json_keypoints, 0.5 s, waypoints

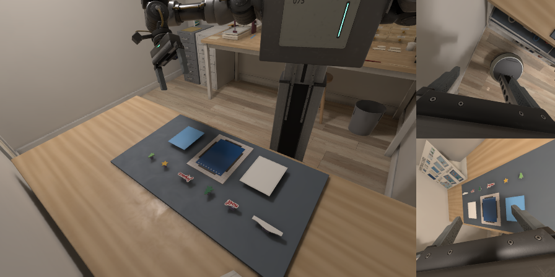R 452 -375 252, 53 47 -71, -6 -81 -58, 110. L 306 428 276, 0 0 -100, 0 -100 0, 110. Camera 976 -5 516, -69 -35 -64, -40 91 -8
{"right": {"points": [388.9, -431.4, 336.7, 456.1, -322.6, 289.2, 448.7, -428.4, 214.1]}, "left": {"points": [306.0, 428.1, 396.2, 306.0, 363.3, 276.1, 306.2, 493.3, 276.3]}}

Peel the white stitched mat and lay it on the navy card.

{"right": {"points": [466.5, -281.7, 259.7, 512.0, -157.8, 225.1, 480.1, -240.8, 130.2]}, "left": {"points": [306.2, 428.4, 395.6, 306.1, 363.5, 275.6, 306.3, 493.5, 275.7]}}
